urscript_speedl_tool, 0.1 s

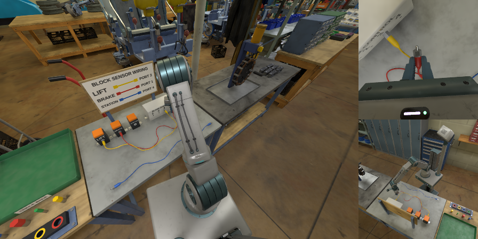R -44 619 630, 0 100 1, 100 0 5, 13. Base. Camera 708, 0 75 66, 100 0 0

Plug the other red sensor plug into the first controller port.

speedl(in_tool([-0.088, -0.198, 0.001, 0.00, 0.03, -1.11]), a=5)
rq_move(255)
set_base([0.000, 0.000, 0.00])
